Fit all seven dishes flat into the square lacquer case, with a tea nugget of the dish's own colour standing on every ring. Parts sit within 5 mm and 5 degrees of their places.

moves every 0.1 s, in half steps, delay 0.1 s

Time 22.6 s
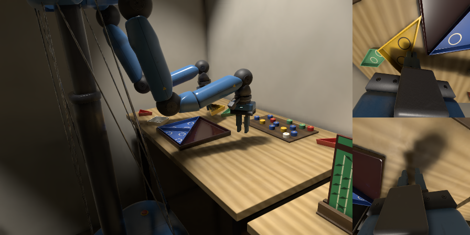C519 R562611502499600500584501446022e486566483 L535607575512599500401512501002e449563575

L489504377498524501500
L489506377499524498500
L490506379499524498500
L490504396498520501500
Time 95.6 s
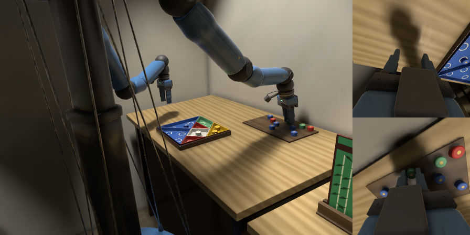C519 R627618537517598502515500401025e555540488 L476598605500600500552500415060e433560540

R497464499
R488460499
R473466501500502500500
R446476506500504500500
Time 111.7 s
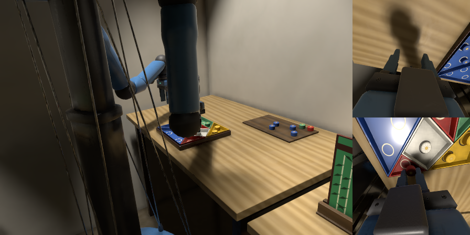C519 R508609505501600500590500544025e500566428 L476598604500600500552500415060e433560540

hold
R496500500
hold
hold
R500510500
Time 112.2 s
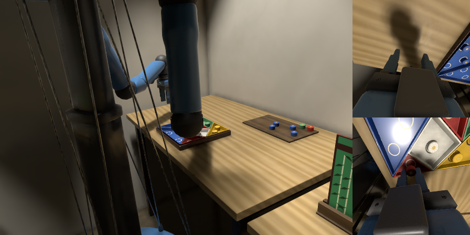C519 R505609504500600500590500544025e501566426 L476598605500600500552500415060e433560540

R498522501
R498526501500498500500
R500524500
R500520500
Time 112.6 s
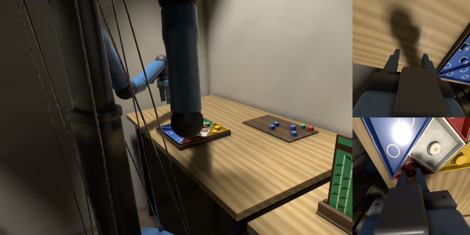C519 R505613504500600500589500545025e501565425 L476598604500600500552500415060e433560540

R500516500
R500510500
R500506500502500499504
hold
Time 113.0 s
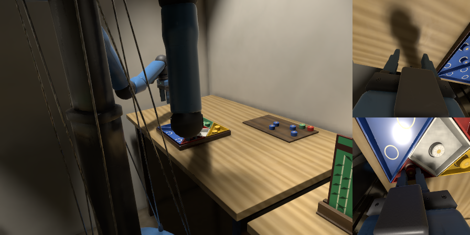C519 R505617504500600500589500545025e501565425 L476598604500600500552500415060e433560540

R500496500
R500480500
R502466499
R513472502500502500500
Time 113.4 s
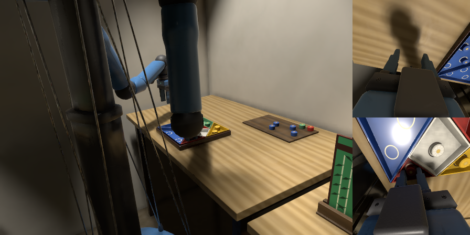C519 R505615504500600500589500545029e501565425 L476598604500600500552500415060e433560540

R528484506498506501506
R558490512498510501500
R589492518500516500500
R612494524500520500500
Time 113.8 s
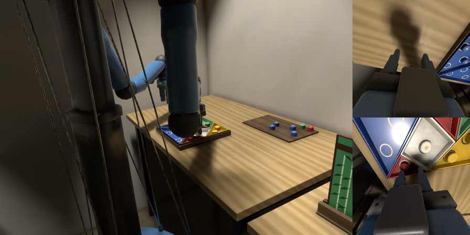C519 R512610506499600500591501541035e499566428 L475598604500600500552500415060e433560540

R625494526499522498500
R630494528499522498500
R629496526499522498500
R631498525501522497500
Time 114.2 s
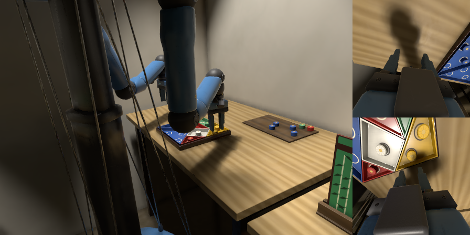C519 R538609511499600500597501526035e500568444 L475598605500600500552500415060e433560540

R631500525501522497500
R629502526499522498500
R629504526499522498500
R630506528499522498500
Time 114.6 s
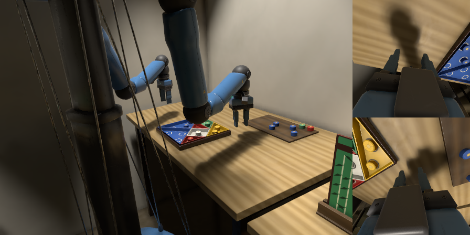C519 R566609517499600500600501510035e513567460 L476598604500600500552500415060e433560540

R628508527501522497500
R610506523501520497500
R585506518499516498500
R554504512499510498500
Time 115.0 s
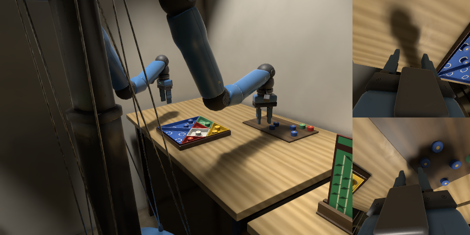C519 R593611522499600500600501494035e532560472 L476598605500600500552500415060e433560540

R531500506
R513498502501502497500
R503500501
hold
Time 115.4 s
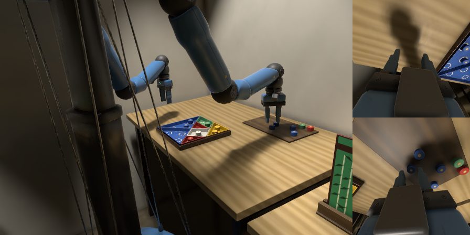C519 R601611524500600500599500489035e538557476 L476598605500600500552500415060e433560540

hold
R498512501
R498522501
R499526498
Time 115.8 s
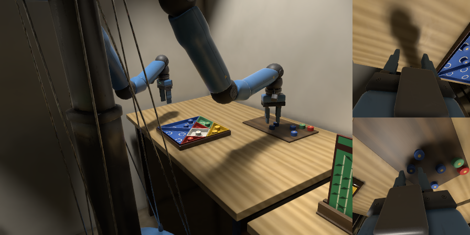C519 R601613524500600500599500489035e538557475 L476598604500600500552500415060e433560540

R499522498
R500514500
R500508500500500500488
R500504500
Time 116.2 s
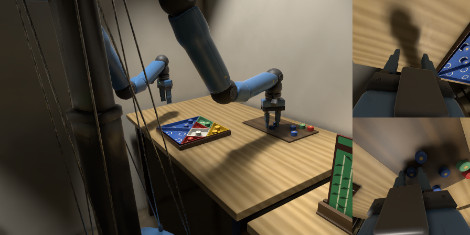C519 R601618524500600500599500489035e538557475 L476598605500600500552500415060e433560540

hold
hold
hold
hold
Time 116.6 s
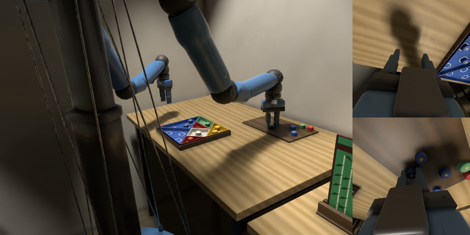C519 R601618524500600500599500489025e538557475 L476598605500600500552500415060e433560540

R500496500
R500480500
R498462501
R488458499
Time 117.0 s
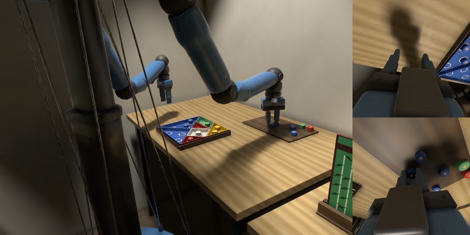C519 R601615524500600500599500489025e538557475 L476598605500600500552500415060e433560540

R473466501
R443478503
R412488506
R390492506500498500500
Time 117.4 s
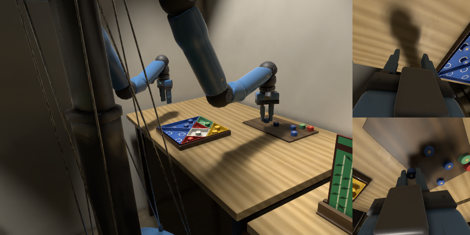C519 R592609525500600500599500489025e533559474 L476598605500600500552500415060e433560540

R381492507
R377494507
R376496505501498502500
R376496505
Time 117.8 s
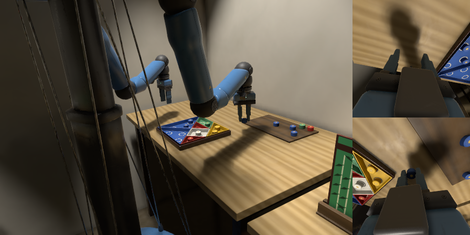C519 R566607526501600500599499490025e518565467 L475598605500600500552500415060e433560540

R377498507499498503500
R377502507
R375504508501498502500
R375504508
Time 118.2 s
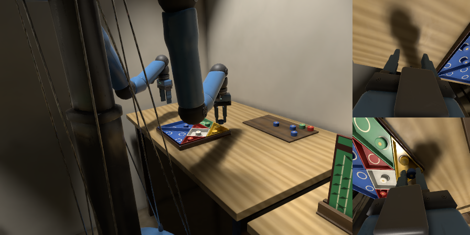C519 R539607527501600500600499491025e507568458 L476598605500600500552500415060e433560540

R375504508499498503500
R375506508499498503500
R379508507501498502500
R396508505
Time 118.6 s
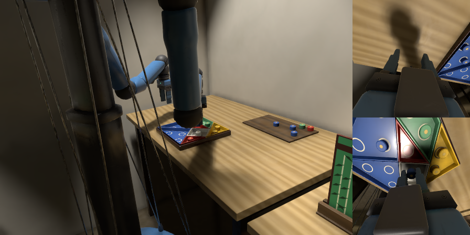C519 R512608529501600500600499493025e503568452 L476598604500600500552500415060e433560540

R417506506
R446504504
R470504503
R488502502
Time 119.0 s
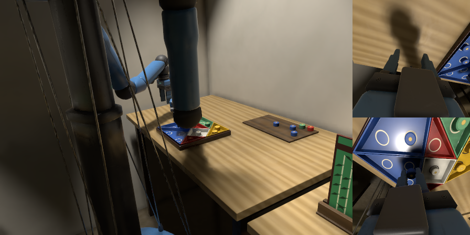C519 R496609530500600500600500493025e502568452 L475598605500600500552500415060e433560540

R496500502
hold
R500500500500498500500
hold
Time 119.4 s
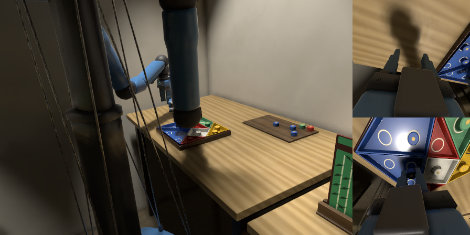C519 R495609530500600500600500493025e502568452 L476598605500600500552500415060e433560540

hold
R500514500
R500528500
R500530500
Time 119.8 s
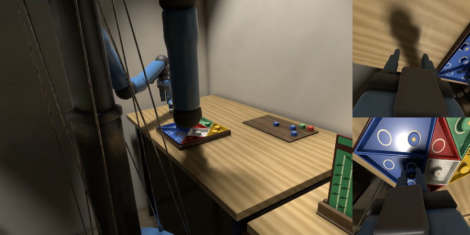C519 R495612530500600500600500494025e502568452 L476598604500600500552500415060e433560540

R500526500
R500518500
R500510500500500500504
hold
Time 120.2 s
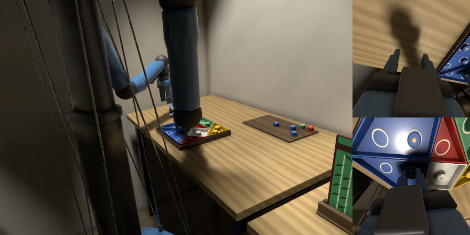C519 R495617530500600500600500494025e502568451 L476598605500600500552500415060e433560540

R500498500
R500480500
R500464500
R510470502
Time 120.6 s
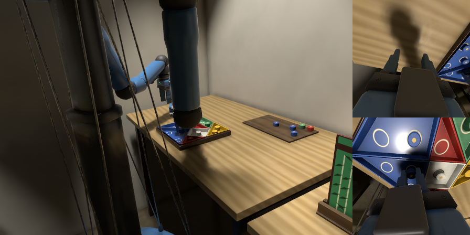C519 R495614530500600500600500494025e502568451 L476598605500600500552500415060e433560540

R526484502500500500510
R556490502
R583492503
R604494504500502500500
